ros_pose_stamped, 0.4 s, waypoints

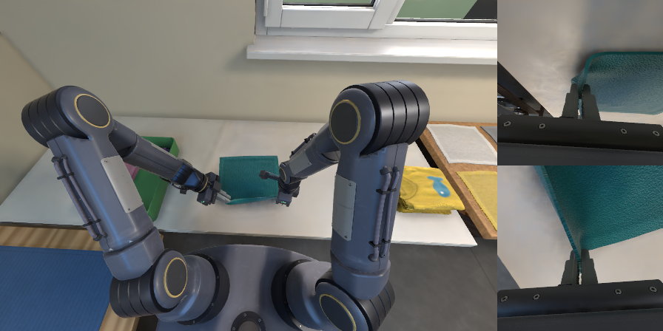R 372 -109 33, 5 2 -100, 98 -21 4, 3. L 361 107 36, -3 -61 -79, 100 -5 0, 4. Base. Head 3 55. Camera 45 4 728, 57 3 -82, 5 -100 0
right_pose: {position: {x: 0.3724, y: -0.1090, z: 0.0333}, orientation: {x: 0.779, y: 0.627, z: 0.026, w: 0.007}}
right_gripper: {position: 0.0031}
left_pose: {position: {x: 0.3608, y: 0.1066, z: 0.0363}, orientation: {x: 0.685, y: 0.653, z: -0.232, w: 0.223}}
left_gripper: {position: 0.0045}
base: {forward: 0.0000, left: 0.0000, turn_left: 0.000}
head: {pan: 0.051, tilt: 0.960}

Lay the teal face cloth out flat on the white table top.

right_pose: {position: {x: 0.3613, y: -0.1085, z: 0.0235}, orientation: {x: 0.779, y: 0.626, z: 0.030, w: 0.009}}
right_gripper: {position: 0.0000}
left_pose: {position: {x: 0.3490, y: 0.1076, z: 0.0274}, orientation: {x: 0.682, y: 0.655, z: -0.234, w: 0.226}}
left_gripper: {position: 0.0000}
